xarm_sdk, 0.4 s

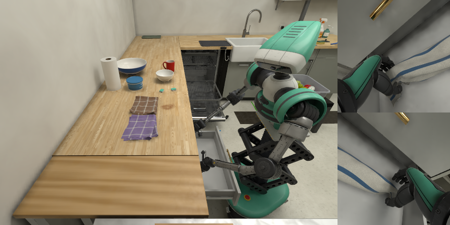R 546 -187 510, 12 1 -99, 99 1 12, 61, tips 15 9 125, 21 84 126, 4 85 125, -13 85 122, -28 87 109. L 544 155 509, 13 0 -99, -99 -3 -13, 60, tips 15 -9 124, 21 -84 125, 4 -84 125, -12 -85 122, -28 -87 109. Base. Camera 634 891 1557, 3 -82 -57, -100 -3 -1
right.set_servo_cartesian([546.5, -186.6, 510.1, 173.0, -0.3, 90.8])
right.set_gripper_position(538)
right.move_thumb(14.8, 8.8, 124.8)
right.move_index(20.9, 84.3, 125.8)
right.move_middle(4.4, 84.7, 125.3)
right.move_ring(-12.5, 84.7, 121.7)
right.move_little(-27.6, 86.9, 109.4)
left.set_servo_cartesian([544.1, 154.7, 509.1, -172.4, -0.2, -88.4])
left.set_gripper_position(533)
left.move_thumb(15.0, -9.1, 124.1)
left.move_index(21.0, -84.3, 124.9)
left.move_middle(3.8, -84.4, 124.9)
left.move_ring(-12.2, -84.9, 121.8)
left.move_little(-27.8, -86.6, 109.3)
base.move(0.0, 0.0, 0.0)

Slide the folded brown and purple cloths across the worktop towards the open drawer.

right.set_servo_cartesian([545.6, -187.3, 546.5, 173.0, -0.3, 90.8])
right.set_gripper_position(537)
right.move_thumb(15.1, 8.4, 124.4)
right.move_index(21.0, 83.9, 125.7)
right.move_middle(4.4, 84.8, 125.3)
right.move_ring(-12.3, 84.5, 121.6)
right.move_little(-27.0, 87.3, 108.8)
left.set_servo_cartesian([543.4, 155.2, 546.9, -172.4, -0.2, -88.4])
left.set_gripper_position(532)
left.move_thumb(15.1, -9.2, 124.1)
left.move_index(20.9, -84.3, 124.9)
left.move_middle(3.9, -84.6, 124.7)
left.move_ring(-12.1, -85.0, 121.7)
left.move_little(-27.8, -86.8, 109.3)
